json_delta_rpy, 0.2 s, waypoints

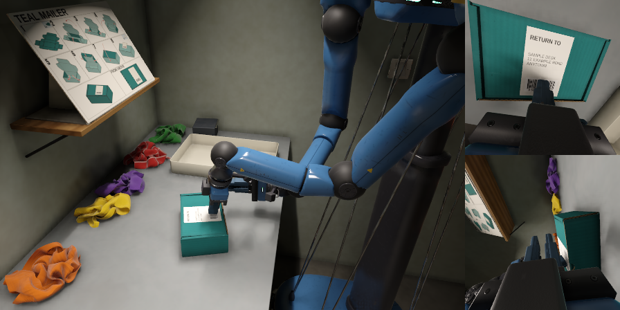R 441 -170 936, 93 -36 -3, -3 1 -100, 13. L 515 -98 904, 10 -22 -97, -16 -97 21, 0. Base. Camera 703 695 1548, -26 -83 -48, -96 29 1

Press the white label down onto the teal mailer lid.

{"right": {"position": {"x": -18.5, "y": -43.4, "z": 15.8}, "rotation": {"roll": 0.0, "pitch": 0.1, "yaw": -0.1}, "grip": 0.57}, "left": {"position": {"x": 7.2, "y": 15.8, "z": 44.3}, "rotation": {"roll": -0.1, "pitch": -0.3, "yaw": 0.1}, "grip": 0.35}, "base": {"forward": 0.2, "left": 0.0, "turn_left": 0.0}}
